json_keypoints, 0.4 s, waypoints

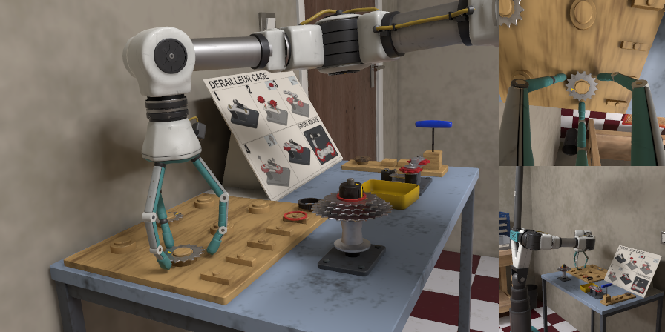R 576 44 30, 0 0 -100, -92 40 0, 73, tips 0 -43 199, 37 21 199, -37 21 199. Camera 110 588 322, 51 -83 -23, -86 -51 -7
{"arm": {"points": [576.0, 44.2, 149.7, 619.0, 25.3, 29.9, 533.8, 62.5, 29.6], "thumb": [0.0, -43.1, 199.3], "index": [37.1, 21.3, 199.4], "middle": [-37.2, 21.3, 199.0]}}

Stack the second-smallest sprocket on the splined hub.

{"arm": {"points": [576.6, 43.8, 149.6, 611.0, 28.6, 29.7, 542.9, 58.3, 29.4], "thumb": [0.0, -33.1, 198.4], "index": [26.3, 15.7, 198.5], "middle": [-26.8, 15.9, 198.2]}}
